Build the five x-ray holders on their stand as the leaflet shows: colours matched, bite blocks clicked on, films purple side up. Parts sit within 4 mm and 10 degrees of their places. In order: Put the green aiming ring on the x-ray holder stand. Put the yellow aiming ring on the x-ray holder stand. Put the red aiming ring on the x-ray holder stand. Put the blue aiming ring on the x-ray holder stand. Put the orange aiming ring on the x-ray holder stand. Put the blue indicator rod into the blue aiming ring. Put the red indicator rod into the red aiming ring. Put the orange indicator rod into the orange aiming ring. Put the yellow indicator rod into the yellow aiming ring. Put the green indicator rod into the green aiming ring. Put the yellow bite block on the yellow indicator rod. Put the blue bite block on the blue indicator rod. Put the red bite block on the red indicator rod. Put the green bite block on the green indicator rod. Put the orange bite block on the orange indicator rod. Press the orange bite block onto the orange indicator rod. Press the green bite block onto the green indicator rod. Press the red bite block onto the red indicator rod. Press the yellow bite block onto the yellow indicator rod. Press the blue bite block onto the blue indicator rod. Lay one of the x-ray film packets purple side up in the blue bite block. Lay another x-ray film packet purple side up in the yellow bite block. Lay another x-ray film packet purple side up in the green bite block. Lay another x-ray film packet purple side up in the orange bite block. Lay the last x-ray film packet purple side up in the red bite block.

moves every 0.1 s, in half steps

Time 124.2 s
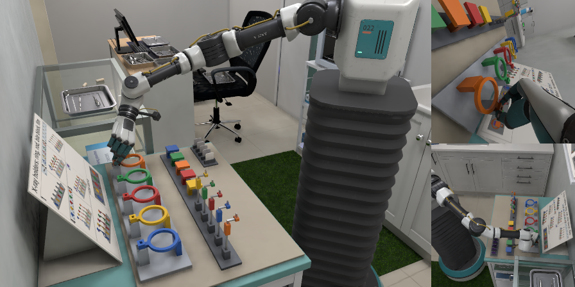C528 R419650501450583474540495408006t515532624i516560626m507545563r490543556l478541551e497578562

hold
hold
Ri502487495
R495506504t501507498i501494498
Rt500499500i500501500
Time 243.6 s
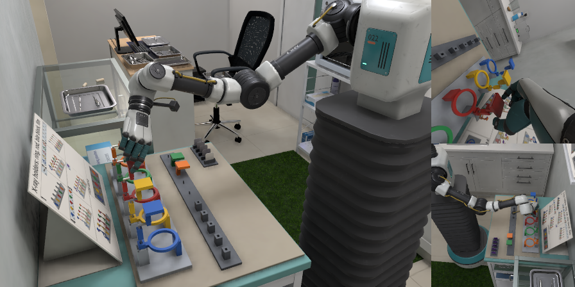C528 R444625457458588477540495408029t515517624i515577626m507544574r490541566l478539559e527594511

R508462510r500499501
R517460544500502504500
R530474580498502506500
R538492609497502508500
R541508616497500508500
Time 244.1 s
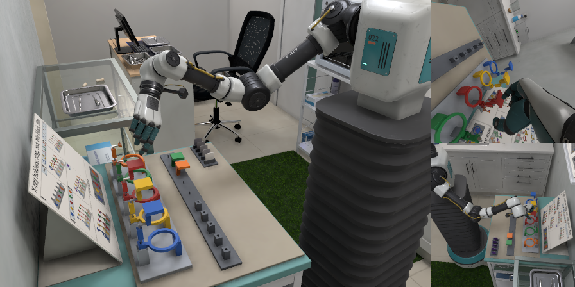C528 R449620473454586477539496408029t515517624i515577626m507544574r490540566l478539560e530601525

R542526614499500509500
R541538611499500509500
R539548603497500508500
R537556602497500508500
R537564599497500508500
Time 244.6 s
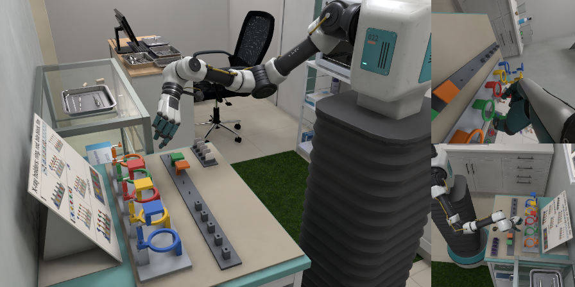C528 R458631499447582476539498408029t515517624i515577626m507544574r490540566l478539560e542605560

R534568595496500510500
R533570587496502510500
R529568578497502508500
R523554557498500506500
R515540540500500504500
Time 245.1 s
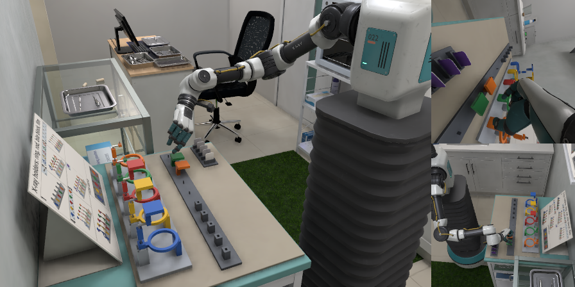C528 R464647518442577474538498408029t515517624i515577626m507544574r490540566l478539560e552596582

R507520519
hold
hold
R502496497
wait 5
R500498496
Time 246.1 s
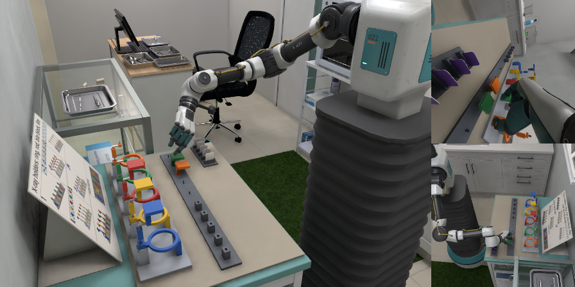C528 R464649520442577475538498407029t515517624i515577626m507544574r490540566l478539560e553595584

hold
hold
hold
R506512499500498504500
R508526498497498508500
R508536498496498507500
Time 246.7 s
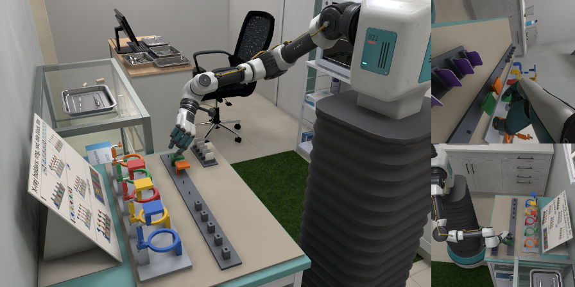C528 R465652519440575473539498408029t515517624i515577626m507544574r490540566l478539560e554597583

R506532499
R503522499
hold
hold
R502496497t500505500i499494500
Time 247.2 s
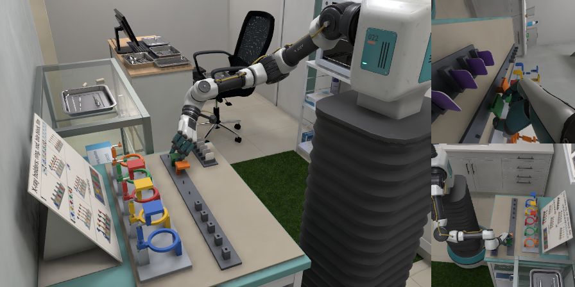C528 R465656520439574472539498408029t515517624i515577626m507544574r490540566l478539560e555599581

hold
Rt500505500i500494500
Rt500504500i500493500
Rt500499500i500495500
Rt501505499i501493498r500500499l501500499
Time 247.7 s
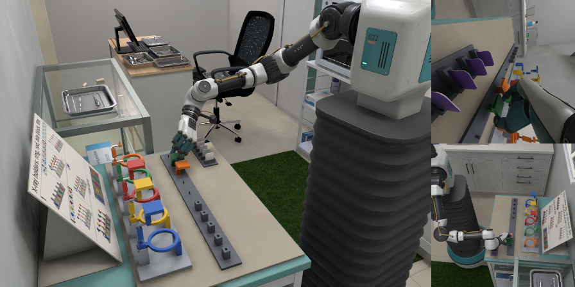C528 R465656519439574472539498408022t515520625i514570626m507544574r490540566l478539560e555600581

Rt501511498i502489497m500500497r500500497l501500497
Rt501517497i502486496
Rt501516497i502487497m500500497r500500497l501500497
Rt501516497i502486497m500500497r500500497l501500497
Rm500500497r500500497
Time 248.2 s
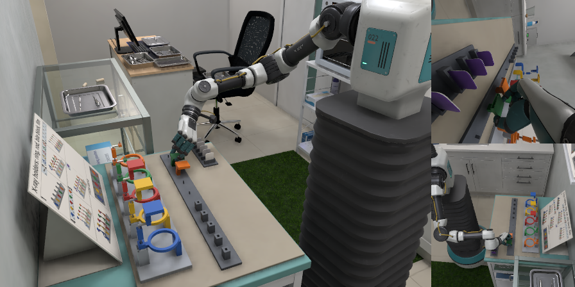C528 R465656519439574472539498408021t515521624i515569625m507544571r490540563l479539556e555600581

R501496498502500497500m500500497r500500497l500500498
R499496497503500495500m500500497r500500497l500500498
R498496496504500493500
R498496496504500493500m500500497r500501498l500501498
R498496496504500493500
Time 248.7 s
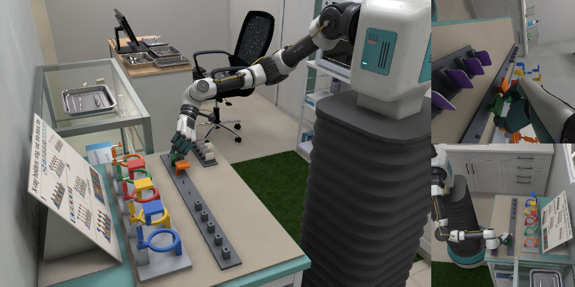C528 R465656519442577474539498408020t515521624i515569626m507544565r491540558l479539552e554600580

R498496496503500492500
R499496497503500492500m500501498r499501499l500501499
R499494497504500493500
R499488497
R501482498t502515497r500501499l500501500
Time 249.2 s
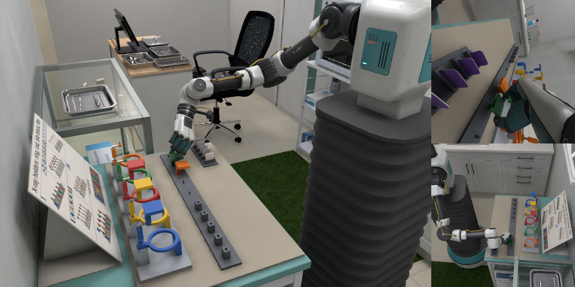C528 R464656519447581476539499408021t515521624i515569626m507545563r490541557l478541551e552601577

R501474498
R503472499
R501472498
R503474499
R501480498
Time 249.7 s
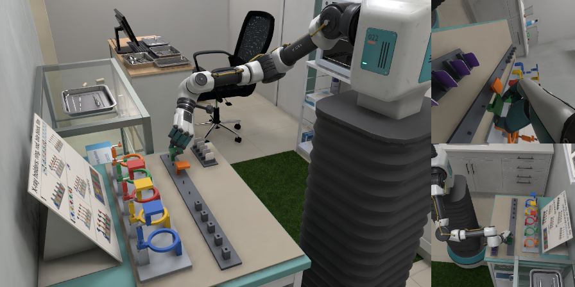C528 R464650519446581476539499408021t516521624i515569626m507545563r490542556l478542551e551598580

hold
hold
hold
R493488489
R486476477498500499500
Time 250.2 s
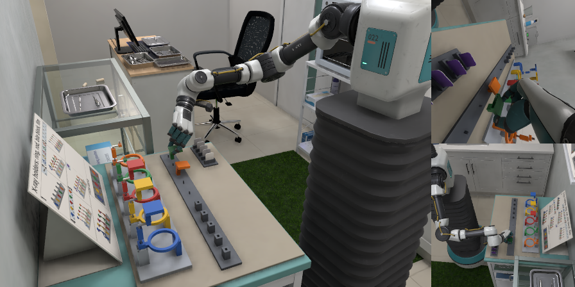C528 R463648518446581476539499408021t516521624i515569626m507545563r490542556l478542551e551597580

R474456460
R462444448
R454432435
R451432431498500499500
R448430429
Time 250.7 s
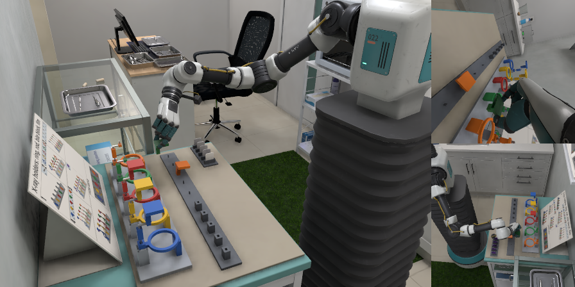C528 R454636506447581475539497408021t516521624i515569626m507545563r490542556l478542551e542602566

R446432428
R445436425
R445442423499500502500
R445456425497500501500
R449468430
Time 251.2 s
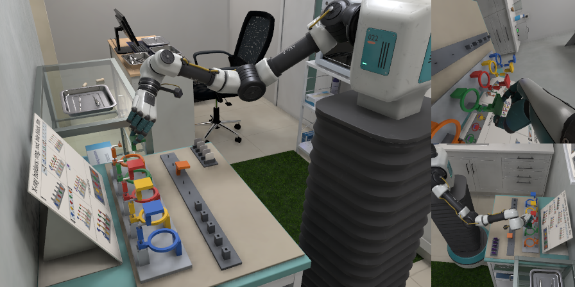C528 R439622486448581473539495408021t516521624i515569626m507545563r490542556l478542551e529599539

R462480445
R475490461
R490496482
hold
hold
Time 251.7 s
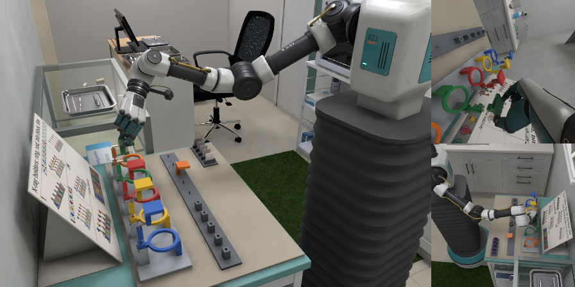C528 R434621480447581473539495408021t516521624i515569626m507545563r490542556l478542551e524593528

hold
hold
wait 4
R505494503
hold
hold
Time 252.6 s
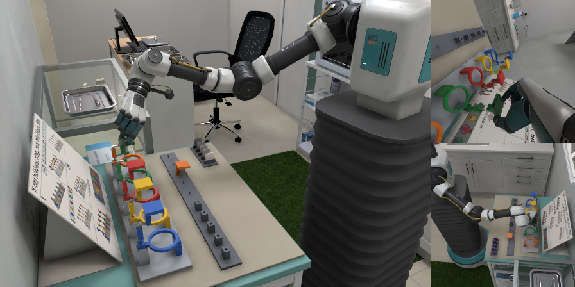C528 R434620480447581473539495408021t516521624i515569626m507545563r490542556l478542551e524593528

hold
R506504499
R507510500499500502500
R507516500
R504514500
R503512499
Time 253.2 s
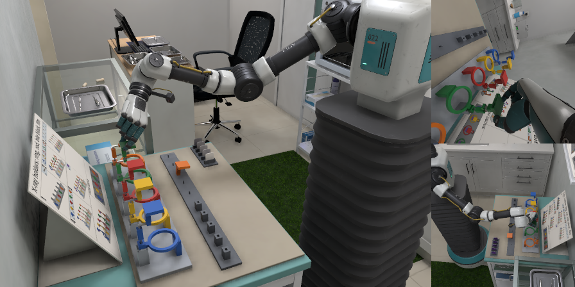C528 R435623480447580473539495408021t516521624i515569626m507545563r490542556l478542551e525595529

R503512499
hold
hold
hold
R503498499
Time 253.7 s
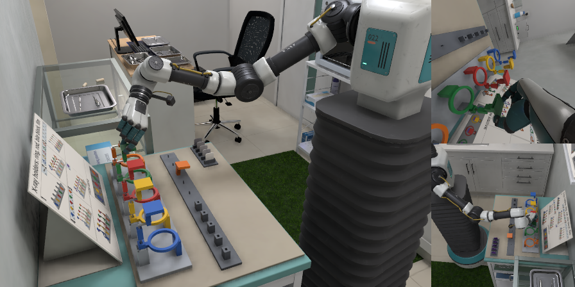C528 R435625480447580473539495408021t516521624i515569626m507545563r490542556l478542551e525595529

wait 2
Rt500508499i500493499
Rt499500500i500499500
Rt500498500i500502500
Rt501496500i501504500
Rt500494500i500508500m500499503r500499502l500499501
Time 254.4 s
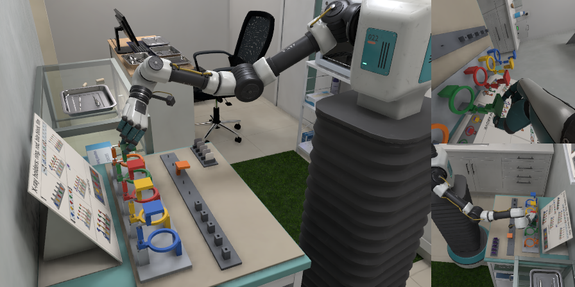C528 R435626480447580473539495408025t515519625i515572626m507545563r490542556l478542551e525595529

Rt500496500i500506500m500499507r500497503l500500503
Rt500499500m500498507r500499506l500499503
Rt500501500i500500499m500500506r500500504l501498506
Rm500500505r500499503
Rr500500502l500500503
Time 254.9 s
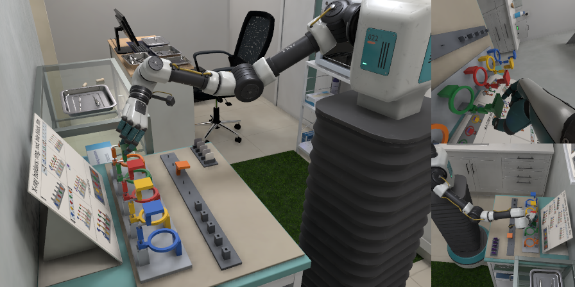C528 R435626480447580473539495408029t515516625i515577625m507543572r490540562l479539557e525595529

Rr500500502l500500502
Rr500500502
Rr500500502
R503494499
R506480499
R510466504
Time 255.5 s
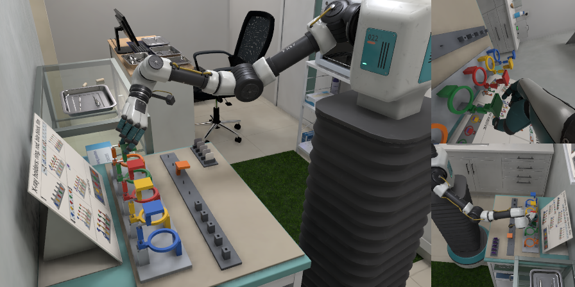C528 R435624480447580473539495408029t515516625i515577625m507543574r490540565l478539559e525595529

R531462522500500504500r500500501
R559474542497500508500
R582498557498500511500t500501500
R590522559498502511500
R587546557496502510500
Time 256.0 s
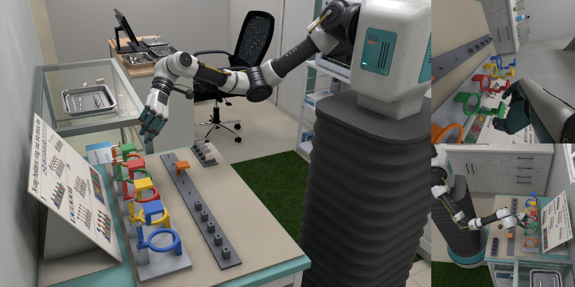C528 R450623492441576473538497408029t515517625i515577625m507543574r490540566l478539559e536604550

R581562551496500510500
R574574547495500511500
R569580544497500512500
R563580540498500511500
R552574533497500508500
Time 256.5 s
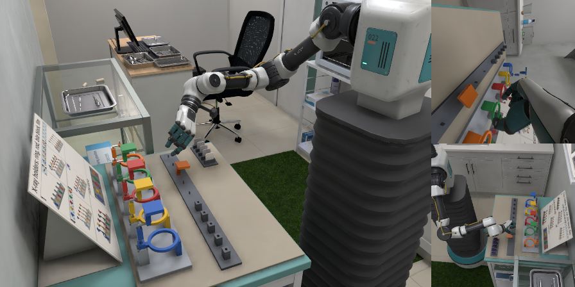C528 R466641503434570471538498408029t515517625i515577625m507543574r490540566l478539559e554604576

R539560525498500506500
R524540515500500504500
R512520507
hold
R501498498500500500500
hold
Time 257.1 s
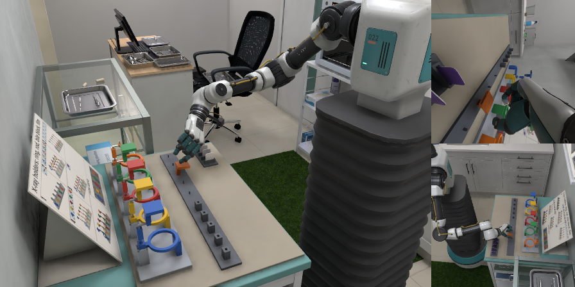C528 R470649506432568471538498408029t515517625i515577625m507543574r490540566l478539559e560603581

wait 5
R500500496
hold
R500498496
hold
hold
hold
R503504499498500503500
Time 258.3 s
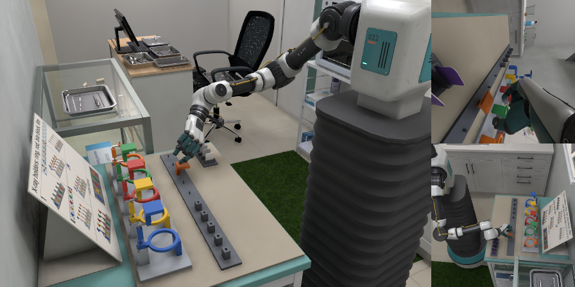C528 R470649506433568471538498408029t515517625i515577625m507543574r490540566l478539559e560604580

R504512500497500508500
R507524500497498508500
R506528499497498508500
R504528498
R502522497
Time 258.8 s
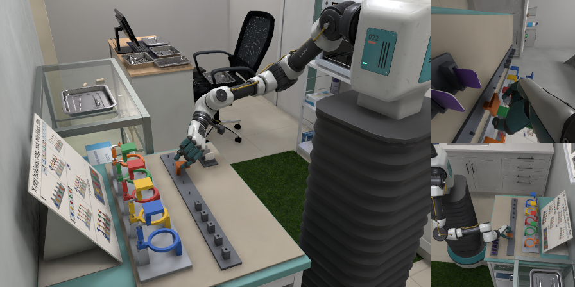C528 R471655506429563468539498408029t515517625i515577625m507543574r490540566l478539559e563606579

R502512497
hold
hold
Rt500505500i500496501
hold
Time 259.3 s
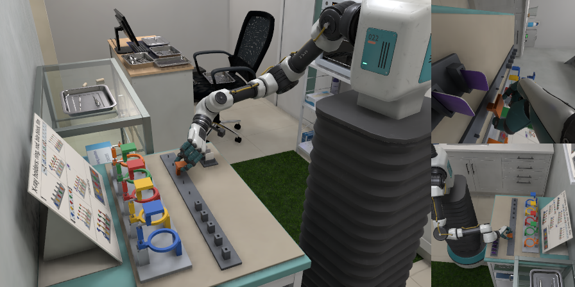C528 R471657506429563468539498408027t516518625i515576625m507543574r490540566l478539559e563608578

Rt500505500i500495500
Rt500505500i500493500
Rt500499500i500494500
Rt500503499i500497499
Rt500510498i501492498m500500499r500501498l500500499
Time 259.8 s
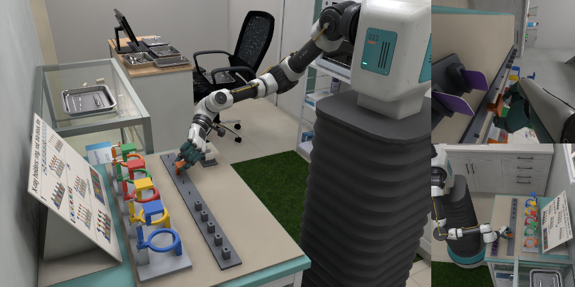C528 R471657506429563468539498408022t515520625i515570626m507543574r490540566l478539559e563608578

Rt501516497i502488497m500500497r500500497l501500497
Rt501516497i502487497r500500497
Rt501516496i501485496m500500497r500500497l501501497
Rm500500497r500500497
R499496497502500497500m500500497r500500497l500500498
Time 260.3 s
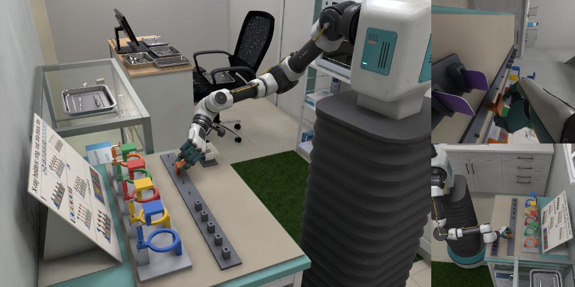C528 R471657506429563468539498408020t515523624i515570625m507543569r490540562l479540555e563608578

R498496496503500492500t501515497m500500497r500500497l500500498
R498494496503500492500
R498494496503500492500m500500497r500501497l500501498
R498494496505500492500
R498496496505500492500
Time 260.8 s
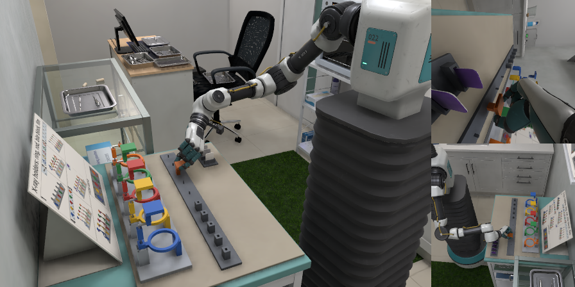C528 R470656505433568470539498408020t515522624i514570625m507544565r490541557l479541552e561608576

R499496497505500492500m500501498r499501499l500501499
R499494497503500492500
R499488497
R501484498m500501499r500502499l500500499
R501476498
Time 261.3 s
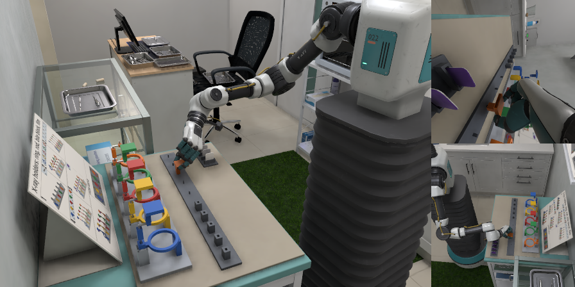C528 R470655505437572472539498408020t515522624i514570625m507545563r490542556l478542551e560608575

R502472497
R502470497
R501474498
R501482498
hold
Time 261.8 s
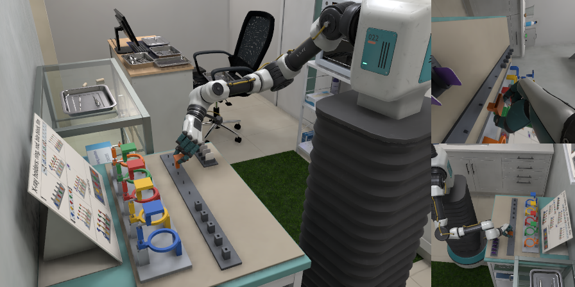C528 R470649505437572472539498408021t515522624i514570625m507545562r490543556l478542551e558605578

hold
R487484499
R471468498
R446446496
R429434496
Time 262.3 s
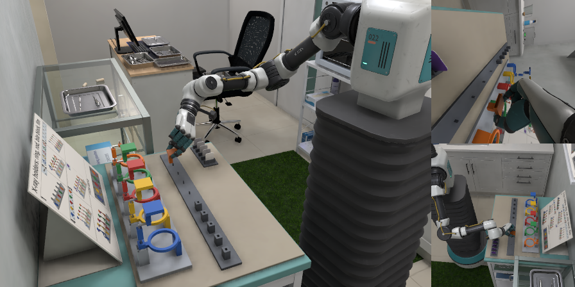C528 R465645505437572472539498408021t515522624i514570625m507545562r490543556l478542551e554604576

R416422494498498499500
R409420494
R404422494499498502500
R402430495
R402440495499500502500t500516497i503486497
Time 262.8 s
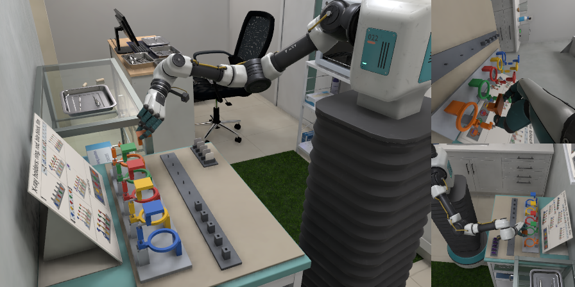C528 R442627504437572470540497409021t515522624i514570625m507545562r490543556l478542551e536599560

R406452495
R425470495500500500500
R448486496
R475496498
hold
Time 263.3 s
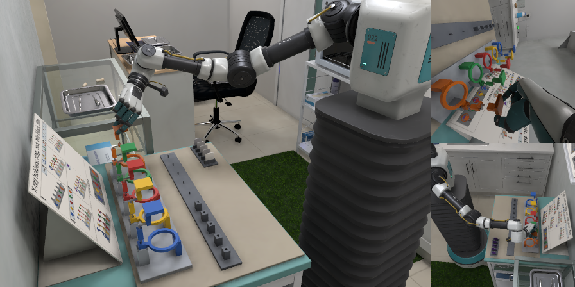C528 R424621503438572469541496409020t514523625i516570625m507545562r490543556l478542551e522587542

hold
hold
hold
hold
Rt502515496
hold
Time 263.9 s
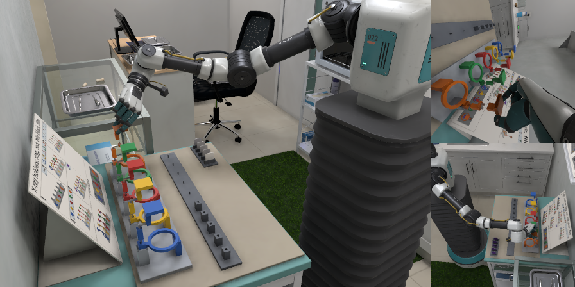C528 R425621503437572470540496409020t514523624i516570625m507545562r490543556l478542551e522587542

hold
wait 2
R506494502
hold
Rt503515497
hold
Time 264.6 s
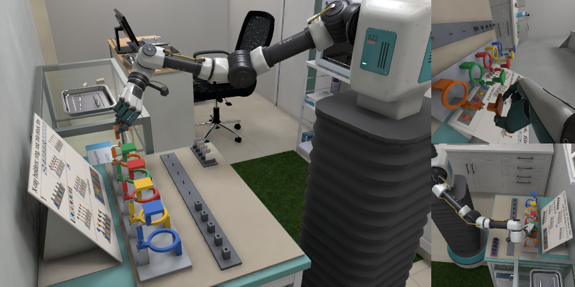C528 R425621504437572470540497409020t515523624i516570625m507545562r490543556l478542551e522588542

R506496499
hold
R506496499497500501500
R506498502496500500500
R506502502493500500500
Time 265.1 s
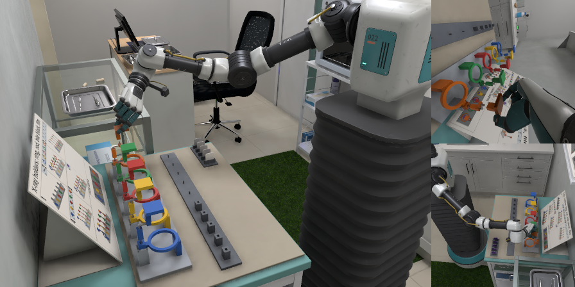C528 R425621504437571468540495409020t516523624i516570625m507545562r490543556l478542551e522588543

R506504502493502500500
R506506502494502501500
R506508502
R506512499497500501500
R504514498
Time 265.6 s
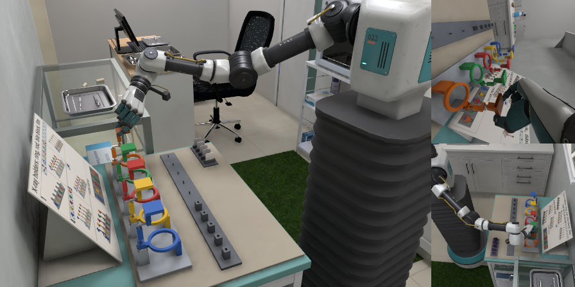C528 R425624504437570466540492409020t516523624i516570625m507545562r490543556l478542551e523589544

R504512498
hold
R506500499
hold
hold
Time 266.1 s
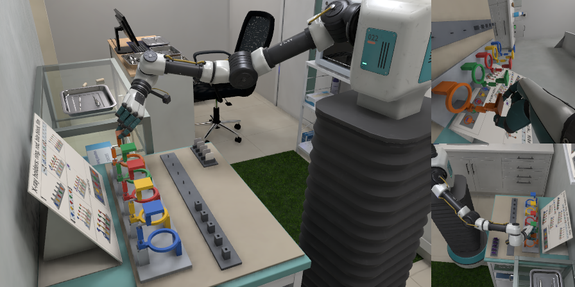C528 R425626504437570466540491409020t515523624i516570625m507545562r490543556l478542551e523589544

hold
Rt501509498i500491498
Rt500502500i500498500
Rt500498500i500502500
Rt501496500i501504500
Rt501495500i501505500m500499502r500499501l500499501
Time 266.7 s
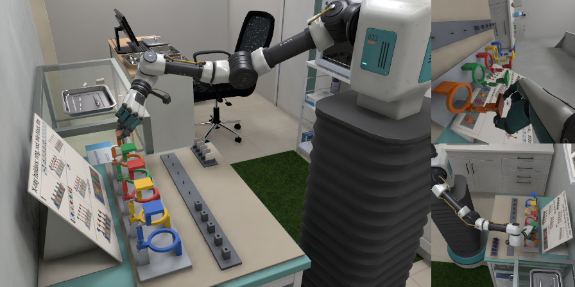C528 R425626504437570466540491409025t515519624i516574626m507545562r490543556l478542551e523589544

Ri500504500m500499505r500500503
Rt500498500m500499506r500499505l501498505
Rm499500506r500497505l501499504
R504494500i499500500m499500506r500498505l501498504
Rm500500505r500499505l501499503
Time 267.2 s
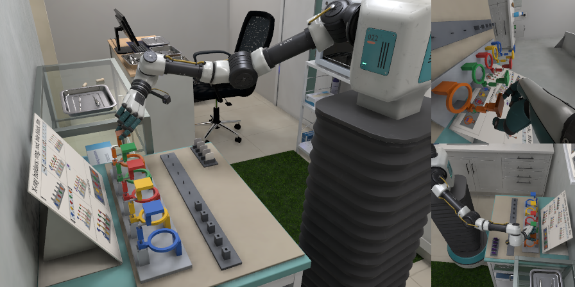C528 R425626504437570466540491409029t515517624i515577626m506544572r490540563l479539556e523589544

hold
Rl500500502
hold
Rl500500501
R506482499
R506464499
R504452500l500501501
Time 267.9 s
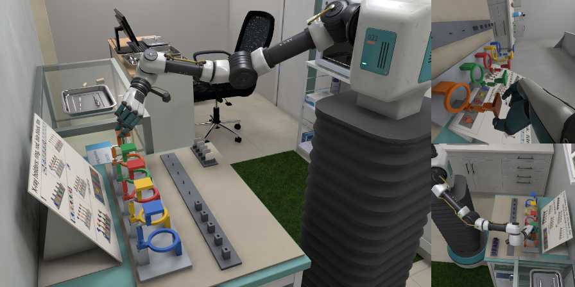C528 R425624504437570466540491409029t515517624i515577626m507544574r490540566l479538559e523589545

R503454499
R503466499
hold
hold
hold
Rt502501500i500502500m500500501
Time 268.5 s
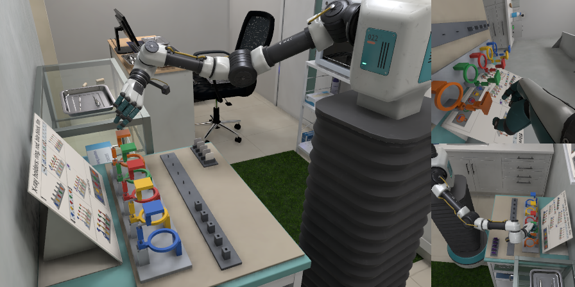C528 R425618504437570466540491409029t515517624i515577626m507544574r490540566l478539560e523588545

Rt523513500i501515499m499500512r500499504
Rt546534489i504539492m498520541r499504528l500499510
Rt549554472i508551482m497570547r494541552l495514535
Rt525564458i508544477m499602516r493594533l484555541
Rt496555458i508527480m500581488r494596500l479578515
